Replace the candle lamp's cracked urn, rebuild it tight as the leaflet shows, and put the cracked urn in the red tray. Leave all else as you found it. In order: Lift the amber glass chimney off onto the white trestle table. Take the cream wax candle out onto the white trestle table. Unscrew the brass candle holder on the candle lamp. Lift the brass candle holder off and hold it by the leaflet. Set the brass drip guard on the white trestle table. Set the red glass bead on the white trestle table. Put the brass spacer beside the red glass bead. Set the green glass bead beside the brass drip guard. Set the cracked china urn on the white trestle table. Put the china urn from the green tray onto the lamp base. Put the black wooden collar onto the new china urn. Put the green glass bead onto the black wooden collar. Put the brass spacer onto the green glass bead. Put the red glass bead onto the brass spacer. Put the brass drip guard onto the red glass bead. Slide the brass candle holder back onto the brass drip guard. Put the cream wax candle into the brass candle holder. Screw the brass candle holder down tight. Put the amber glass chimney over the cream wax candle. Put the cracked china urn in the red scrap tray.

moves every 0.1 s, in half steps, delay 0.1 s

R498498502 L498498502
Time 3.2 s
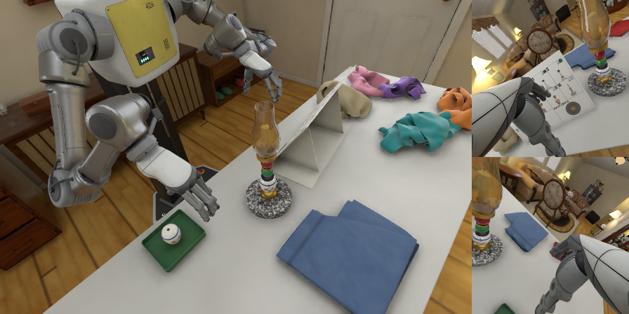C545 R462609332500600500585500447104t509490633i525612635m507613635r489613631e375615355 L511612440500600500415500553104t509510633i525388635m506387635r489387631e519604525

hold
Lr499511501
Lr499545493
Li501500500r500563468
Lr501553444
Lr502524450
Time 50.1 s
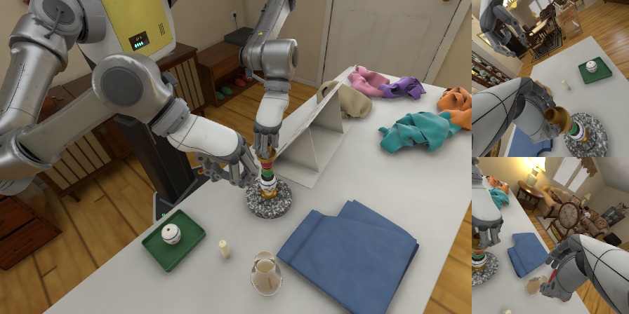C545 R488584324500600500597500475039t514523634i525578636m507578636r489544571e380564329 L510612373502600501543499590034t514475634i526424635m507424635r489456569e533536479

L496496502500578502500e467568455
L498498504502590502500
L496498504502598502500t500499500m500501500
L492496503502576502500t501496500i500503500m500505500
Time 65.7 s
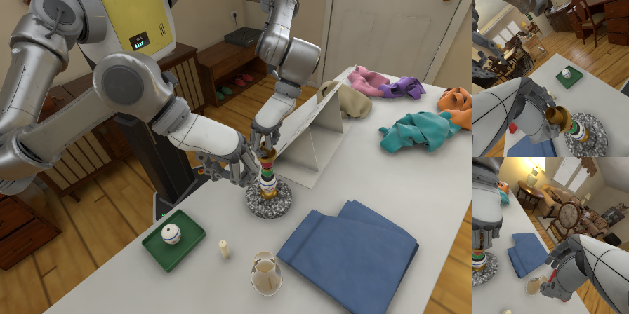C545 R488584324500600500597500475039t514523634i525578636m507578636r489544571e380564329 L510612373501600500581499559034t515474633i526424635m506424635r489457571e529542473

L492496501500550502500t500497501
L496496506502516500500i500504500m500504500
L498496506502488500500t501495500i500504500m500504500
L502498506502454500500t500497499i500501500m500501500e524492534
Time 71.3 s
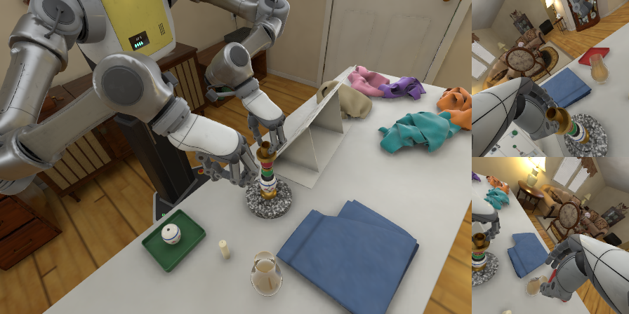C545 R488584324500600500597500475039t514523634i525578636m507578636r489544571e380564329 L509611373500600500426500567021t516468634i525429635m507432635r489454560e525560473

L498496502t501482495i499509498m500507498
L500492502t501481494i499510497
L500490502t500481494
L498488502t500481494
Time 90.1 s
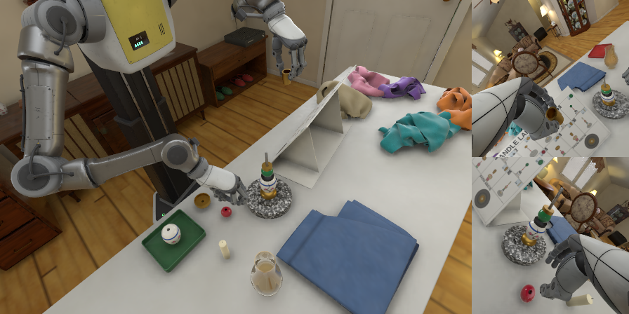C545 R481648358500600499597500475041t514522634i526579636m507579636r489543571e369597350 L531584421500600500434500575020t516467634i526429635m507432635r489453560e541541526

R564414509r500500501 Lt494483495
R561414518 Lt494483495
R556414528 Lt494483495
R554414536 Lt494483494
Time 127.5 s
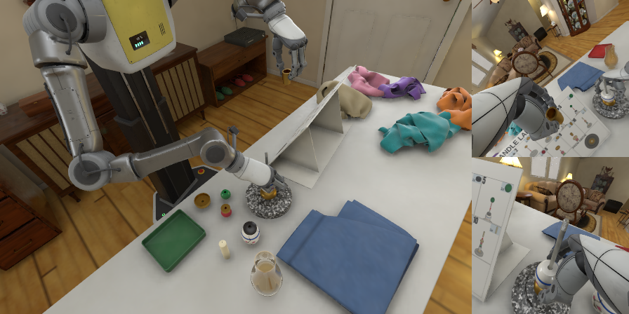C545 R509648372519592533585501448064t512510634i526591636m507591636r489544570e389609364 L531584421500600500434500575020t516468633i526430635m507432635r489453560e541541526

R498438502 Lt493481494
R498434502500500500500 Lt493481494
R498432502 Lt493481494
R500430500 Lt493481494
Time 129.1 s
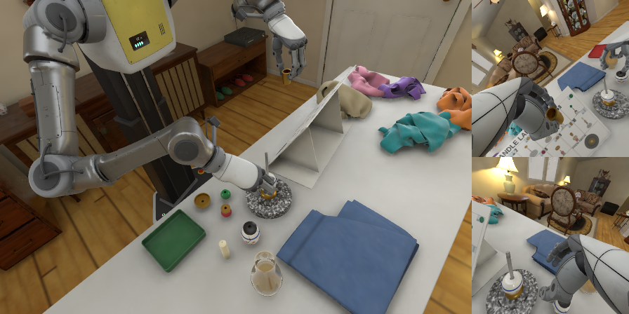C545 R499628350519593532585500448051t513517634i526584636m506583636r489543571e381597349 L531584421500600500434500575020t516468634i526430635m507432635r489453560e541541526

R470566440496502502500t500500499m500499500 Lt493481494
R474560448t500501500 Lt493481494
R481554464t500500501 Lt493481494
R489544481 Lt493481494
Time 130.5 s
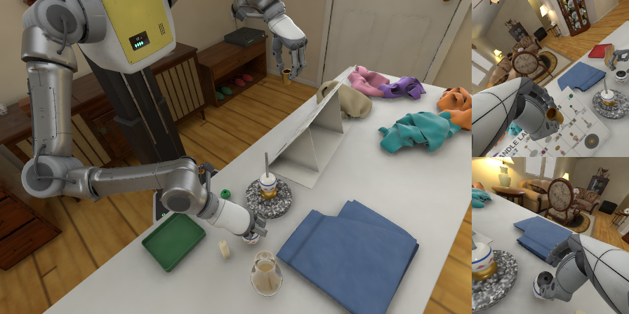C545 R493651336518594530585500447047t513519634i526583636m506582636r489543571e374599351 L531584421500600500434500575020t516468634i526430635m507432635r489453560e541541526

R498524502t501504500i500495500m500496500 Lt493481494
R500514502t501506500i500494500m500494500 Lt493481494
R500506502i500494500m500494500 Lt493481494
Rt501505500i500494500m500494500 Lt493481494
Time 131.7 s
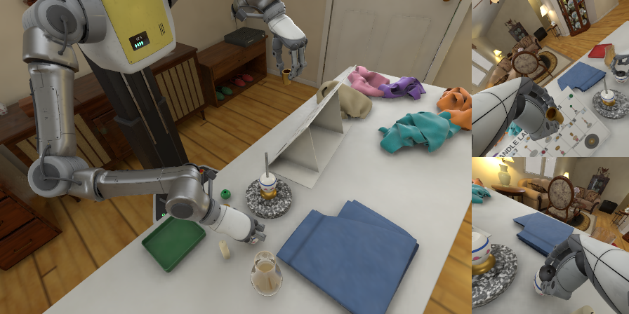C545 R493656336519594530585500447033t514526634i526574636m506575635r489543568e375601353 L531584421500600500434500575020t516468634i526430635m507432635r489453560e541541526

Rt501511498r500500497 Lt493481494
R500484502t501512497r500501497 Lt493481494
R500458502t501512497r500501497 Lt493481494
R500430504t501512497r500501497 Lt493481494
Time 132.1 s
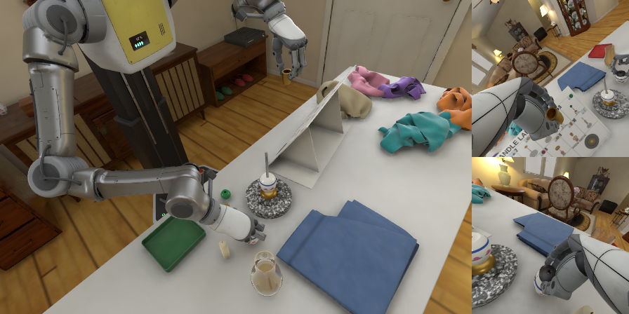C545 R493653336519594530585500447033t514526634i526574636m506575635r489544563e374599352 L531584421500600500434500575020t516468634i526430635m507432635r489453560e541541526

R501410508t501513497i499493498m500493498r500501498e498466468 Lt493481494
R507404521t501514497i499492498m500492498 Lt493481494
R515410541t501515497r500502499 Lt493481494
R524422560t501515497 Lt493481494
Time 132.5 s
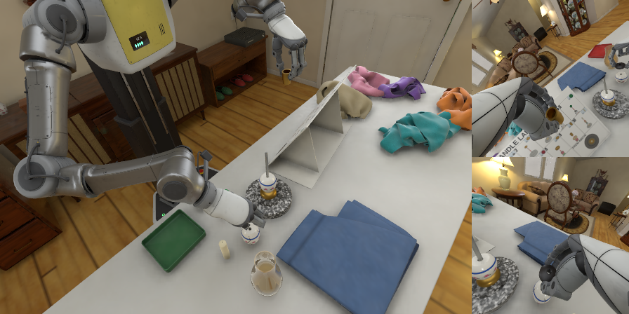C545 R494634338519594529585500447033t514526634i526574636m507575636r489545561e375594347 L531584421500600500434500575020t516468634i526430635m507432635r489453560e541541526

R533432573t501515497 Lt493481494
R536440579t501515497 Lt493481494
R534444583t501515497 Lt493481494
R534446583t501515497 Lt493481494
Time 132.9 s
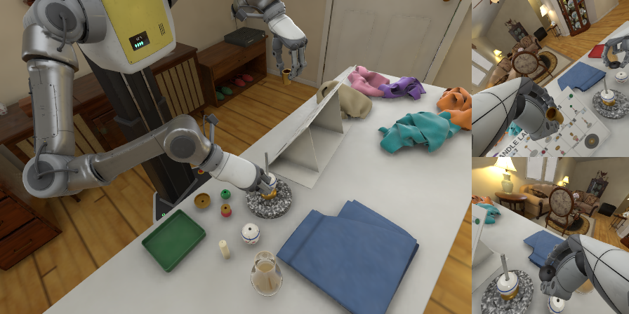C545 R501620354519594530585500447033t514526634i526574636m507575636r489547560e385595348 L531584421500600500434500575020t516468634i526430635m507432635r489453560e541541526

R534448581t501515497 Lt493481494
R529464570t501515497 Lt493481494
R520492552t501515496 Lt493481494
R512506531t501515496 Lt493481494
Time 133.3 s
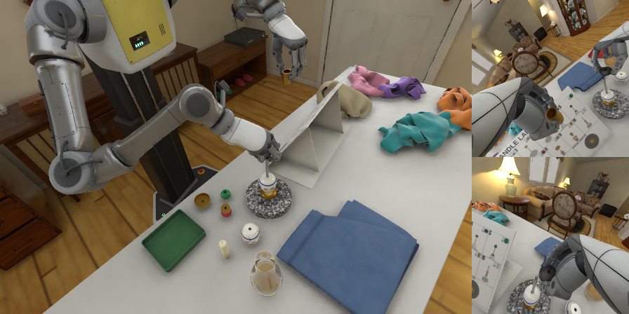C545 R508612370519594530585500447033t514526634i526574636m507575636r489547560e396597351 L531584421500600500434500575020t516468634i526430635m507432635r489453560e541541526

R503504512t501515497 Lt493481494
Rt501515497 Lt493481494
Rt501515497 Lt493481494
Rt501515497 Lt493481494
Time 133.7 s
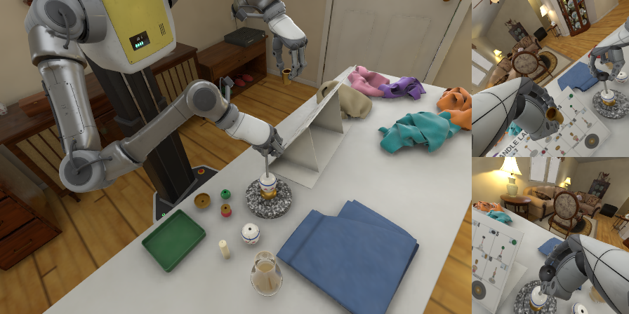C545 R509613372519594530585500447033t514526634i526574636m507575636r489547560e397598352 L531584421500600500434500575020t516468634i526430635m507432635r489453560e541541526

R498500502498498500500t501515497 Lt493481494m500505499
R496502504496498500500t501515497 Lt493481494
R496506504494500502500t501515497 Lt493481494
R498514502t500515497 Lt493481494m500505498
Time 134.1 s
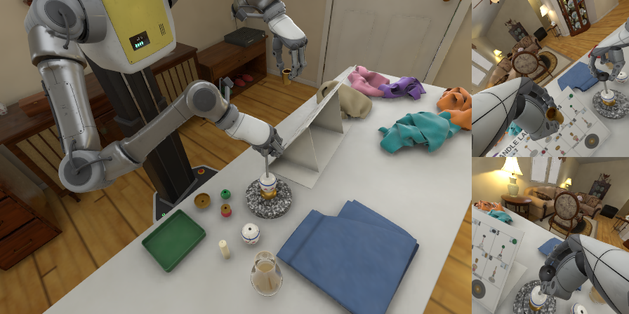C545 R509614372518594528585499448033t514526634i526574636m507575636r489547560e397598352 L531584421500600500434500575020t516468634i526430635m508432636r489453560e541541526

R498516502t500515497 Lt494481494
R498518502t500515496 Lt494481494
R498526502t500515496 Lt494481494
R498540502t500515496 Lt494481494
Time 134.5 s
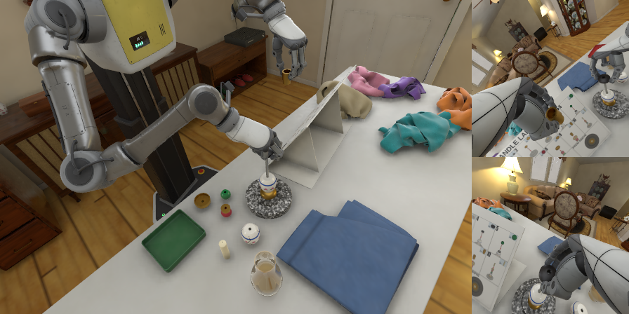C545 R509618372517595527585499448033t514526634i526574636m507575636r489547560e396600354 L531584421500600500434500575020t516468634i526430635m508432635r489453560e541541526

R498552502t500515497 Lt494481494i498511497
R498558502t500514497e487516515 Lt494481494
R498560502t500514497e487516515 Lt494481494
R498560502t500515497e489518519 Lt494481494
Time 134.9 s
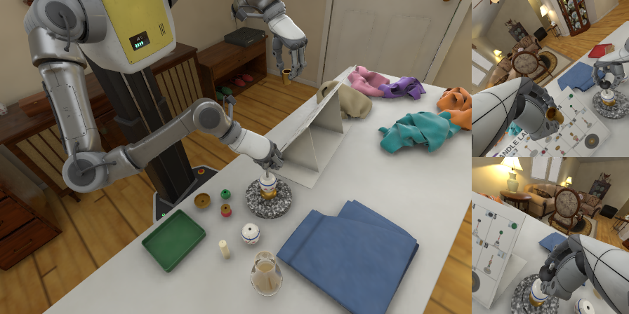C545 R509630372517595527585499448033t514526634i526574636m507575636r489547560e393604357 L531584421500600500434500575020t516467633i526429635m508432636r489453560e541541526

R498554502t500515497e491516519 Lt494481494
R498542502t500515497 Lt494481494
R498528502t500507499i500496499m500496499 Lt494481494
R498516502t500500499i500499500m500499500 Lt494482494
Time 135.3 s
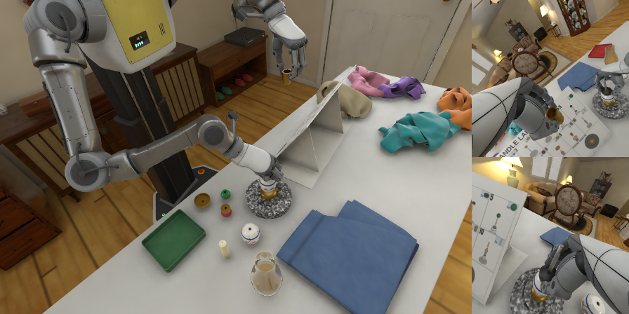C545 R509640372517595527585499448033t514526634i526574636m507575636r489547560e391606360 L531584421500600500434500575020t516467634i526429635m508432636r489453560e541541526

R498506502t500499500i500501500m500501500 Lt494482494
Lt494482494
Rt500499500i500501500m500501500 Lt494482494
Ri500501500m500501500 Lt494482494
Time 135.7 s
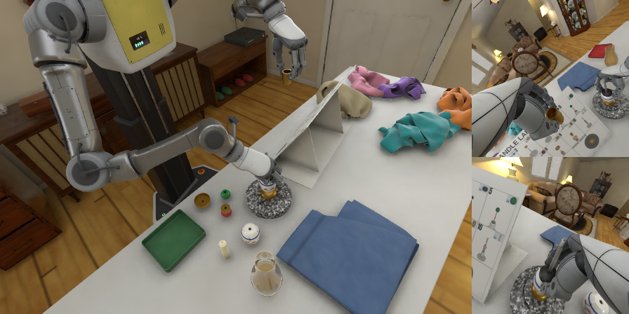C545 R509642372518595527585499448036t514524634i526575636m507577636r489547560e391607361 L531584421500600500434500575020t516467633i526429635m508432636r489453560e541541526

Rt499496500i500505500m500505500 Lt494482494
Rt499495500i499508500m500508499r500498505 Lt494482494
Rt499496500i500506500m500505499r500497507 Lt494482494
Rr500497507 Lt494482494
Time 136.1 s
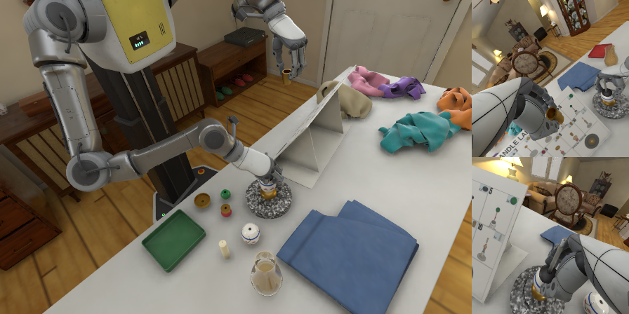C545 R509642373518595527585499448047t513520634i526582636m507583635r489545563e391607361 L531584421500600500434500575020t516467633i526429635m508432636r489453560e541541526

R498490502m500499500r500499506 Lt494482494
R498468502 Lt494482494
R498448500 Lt494482494
R498438500r500500501 Lt494482494
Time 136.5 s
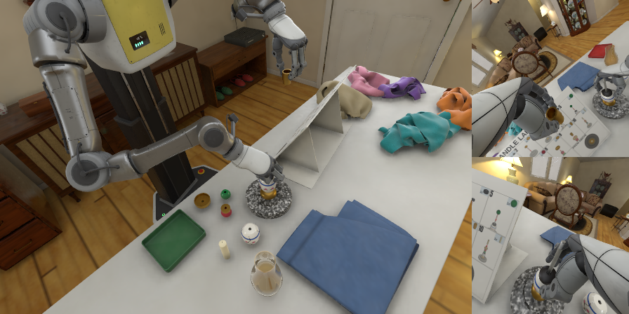C545 R509638373518595527585499447048t513518634i526583636m507583635r489544570e391606359 L531584421500600500434500575020t516467633i526429635m508432636r489453560e541541526

R498432502 Lt494482494
R500428502 Lt494482494
R500430502 Lt494482494
R498430502e524472474 Lt494482494
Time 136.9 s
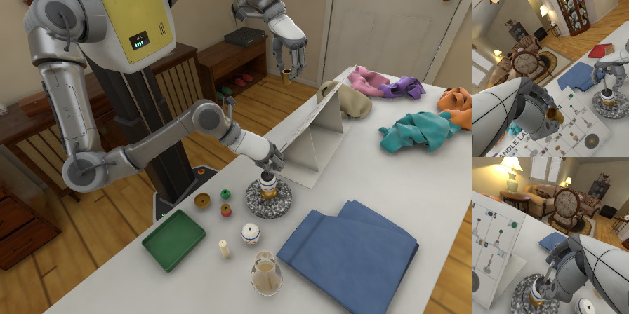C545 R509623373518595527585499447048t513518634i526583636m507583635r489543571e395601355 L531584421500600500434500575020t516467633i526429635m508432636r489453560e541541526

R492438497e516472473 Lt494482494
R475460486496500504500 Lt494482494
R453494479492500505500t500501500i500498500 Lt494482494
R439532478489500507500t500506500i499496500m500498500 Lt494482494
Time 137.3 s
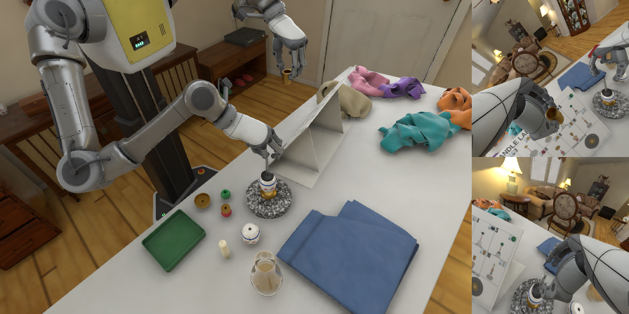C545 R506613370517596525585499447048t513518634i526583636m507583635r489543571e393597350 L531584421500600500434500575020t516467633i526429635m508432636r489453560e541541526

R433562481487500509500t500501500i500499500m501500500 Lt494482494
R432576491485500509500m500499500 Lt494482494
R434578503485500509500 Lt494482494
R435576517485500511500 Lt494482494
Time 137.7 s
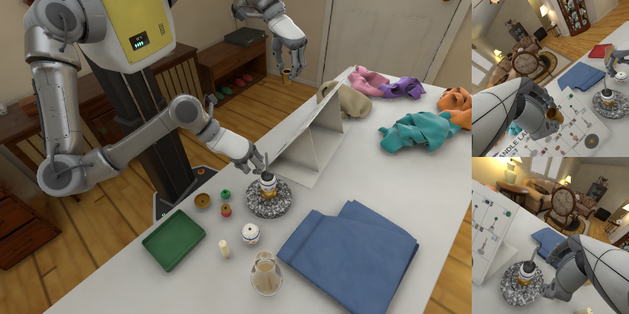C545 R491627367511598515585499447045t514520634i526581636m507582635r489543571e378601353 L531584421500600500434500575020t516467633i526429635m508432636r489453560e541541526

R438576528485500511500e454520527 Lt494482494
R441576540487500509500e459524533 Lt494482494
R446572546487500509500e467530538 Lt494482494
R457570541489500507500e477530538 Lt494482494
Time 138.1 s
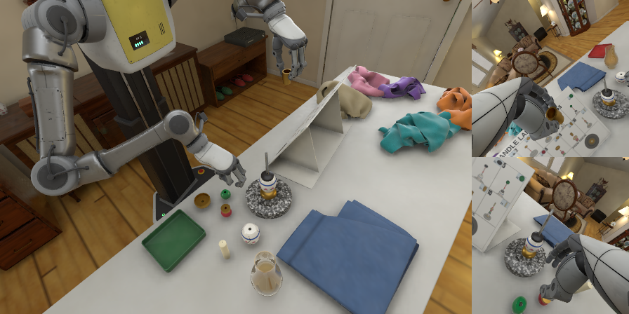C545 R477644373503600505585500447046t513520634i526582636m507581635r489543571e369606360 L531584421500600500434500575020t516467633i526429635m508432636r489453560e541541526

R472566530492500505500e484522533 Lt494482494
R485558519 Lt494482494
R493546508 Lt494482494
R496524502 Lt494482494
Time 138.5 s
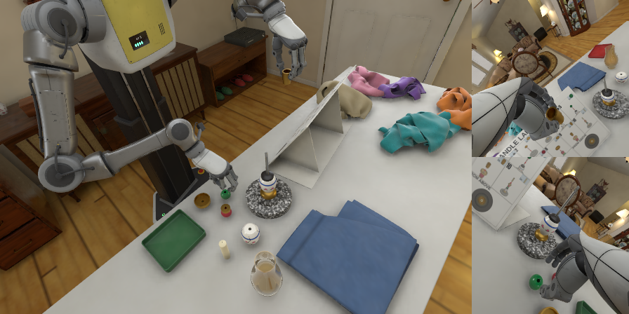C545 R472658378500600500585500447046t513520634i526582636m507581635r489543571e365610366 L531584421500600500434500575020t516467633i526429635m508432636r489453560e541541526

R498506502 Lt494482494
Lt494482494m499506497
Lt494482494
R500502502 Lt494482494
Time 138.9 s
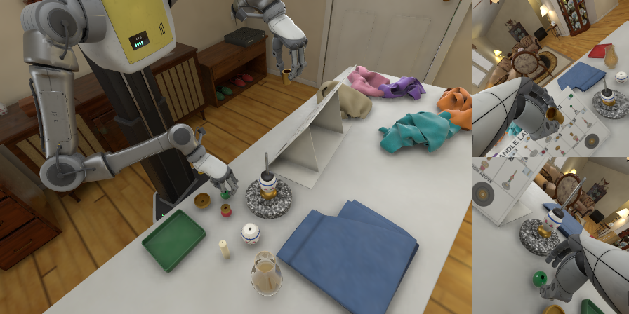C545 R472660379500600500585500447046t513520634i526582636m507581635r489543571e365610367 L531584421500600500434500575020t516467633i526429635m507432635r489453560e541541526

R498520500 Lt494482494
R498536500 Lt494482494
R498538502 Lt494482494
R498532502t500502500i500496500m500498500 Lt494482494
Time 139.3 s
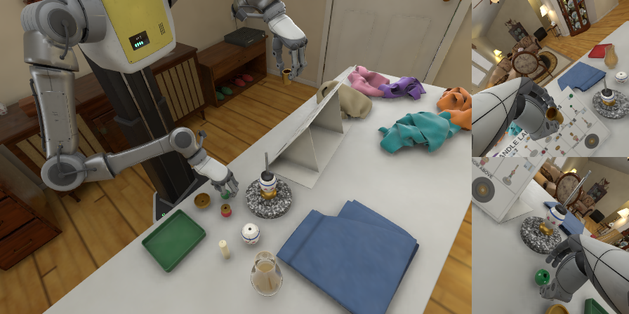C545 R472665379500600500585500447046t513520634i526582636m507581635r489543571e365612369 L531584421500600500434500575020t516467633i526429635m507432635r489453560e541541526

R498520502t501505500i500494500m500495500 Lt494482494
R498510500i500494500 Lt494482494
R500504502t501504500i500494500m500495500 Lt494482494
Rt501504500i500494499m500495500 Lt494482494
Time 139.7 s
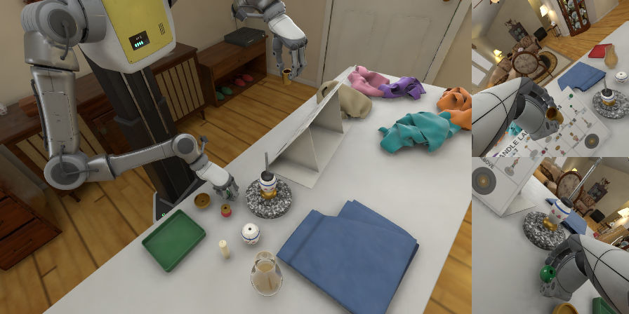C545 R472670379500600500585500447036t514524634i526576636m507577635r489543571e365612370 L531584421500600500434500575020t516467633i526429635m507432635r489453560e541541526

Ri500494499m500495500 Lt493482494
R498498500t499500500i499498500m501500500 Lt493482494
Rt500506499i499497500m500498499r500500499 Lt493482494
Rt501512497i499495498m500496498r500500497 Lt493482494
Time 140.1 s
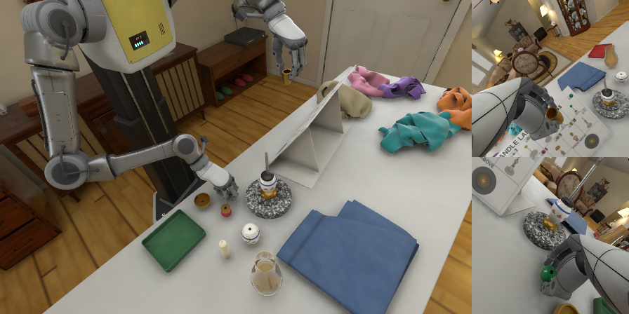C545 R472670379500600500585500447033t514524634i526572636m507574635r489543571e365612370 L531584421500600500434500575020t516467634i526429635m507432635r489453560e541541526

Rt501515497i499493498m499494498 Lt493482494
Rt501514497r500500497 Lt493482494
Rt501514497i499492498m500493498r500500497 Lt493482494
Rt501514497r500500497 Lt493482494
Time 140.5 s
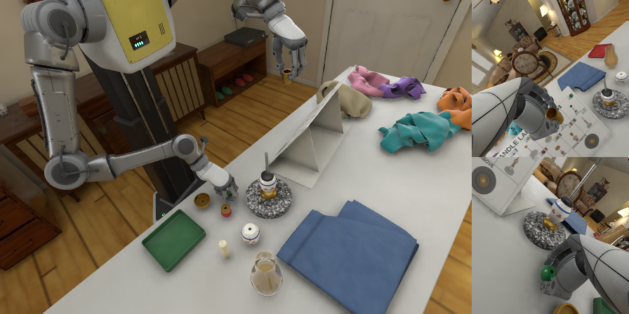C545 R472670379500600500585500447030t515526634i526572635m506574635r489544567e364612370 L531584421500600500434500575020t516467634i526429635m507432635r489453560e541541526

R498490502t501514497r500500497 Lt493482494
R498466502t501514497r500501497e505492484 Lt493482494
R498440500t501514497r500501497e508486475 Lt493482494
R500418500t501514497r500501497e512484473 Lt493482494
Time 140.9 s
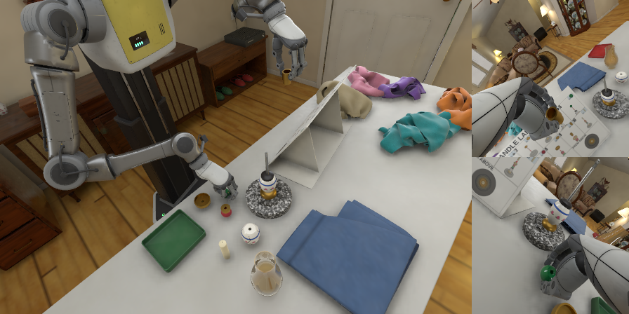C545 R472665379500600500585500447030t515526634i526571635m507573635r489544563e365611368 L531584421500600500434500575020t516467634i526429635m507432635r489453560e541541526

R500402502t501514497r500501498e516482471 Lt493482494
R500396502t501514497e522482470 Lt493482494
R502398500t501514497r500502499e530482470 Lt493482494
R512398499t501514497e544484469 Lt493482494
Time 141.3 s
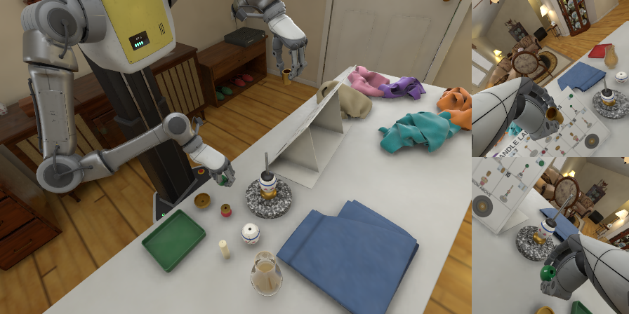C545 R472644378501600500585499447030t515526634i526571635m507573635r489545561e368607361 L531584421500600500434500575020t516467634i526429635m507432635r489453560e541541526

R524404498t501514497e562484470 Lt493482494
R544414495t501514497e582484474 Lt493482494
R563422495t501514497e596482479 Lt493482494
R575430491t501514497e601478483 Lt493482494
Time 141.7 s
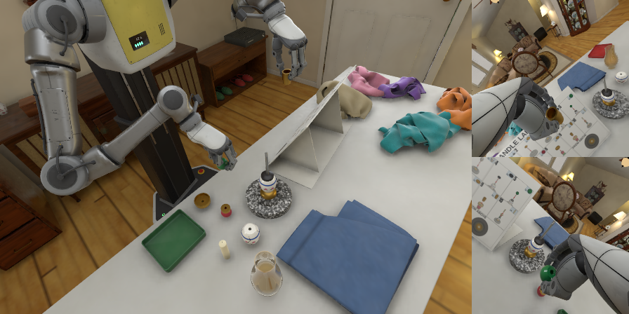C545 R479625377500600500585500447030t515526634i526571635m507573635r489547560e384604356 L531584421500600500434500575020t516467634i526429635m507432635r489453560e541541526

R579434490t501514497 Lt493482494
R577436490t501514497 Lt493482494i497512496
R577440492t501514497 Lt493482494
R575452491t501514497 Lt493482494
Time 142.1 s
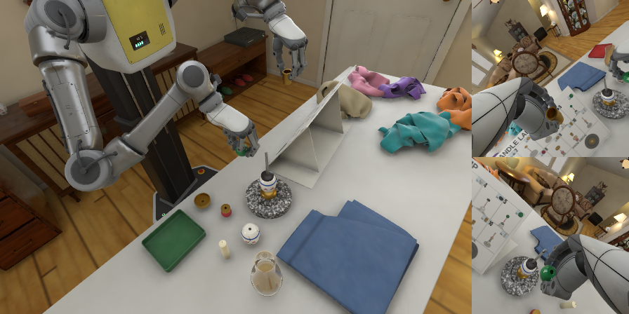C545 R495613375500600500585500447030t515526634i526571635m507573635r489547560e400599354 L531584421500600500434500575020t516467634i526429635m507432635r489453560e541541526

R567472493t501514497 Lt493482494
R542504495t501514497 Lt493481494
R518524495t501514497 Lt493481494
R502518498t501514497 Lt493481494
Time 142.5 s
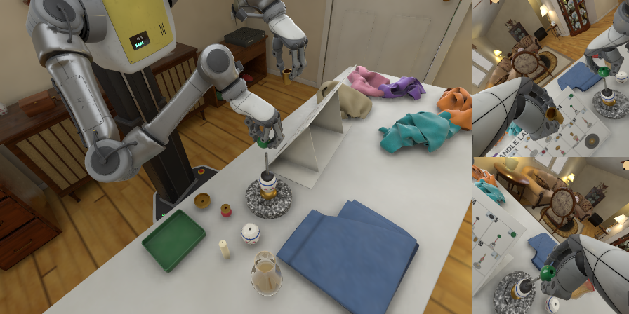C545 R510608373499600500585501447030t515526634i526571635m507573635r489547560e414595355 L531584421500600500434500575020t516467634i525429635m507432635r489453560e541541526

Rt500514497 Lt493481494i499512497
Rt500514497 Lt493481494
Rt500514497 Lt493481493m500505498
R500500502t500514497 Lt493481493
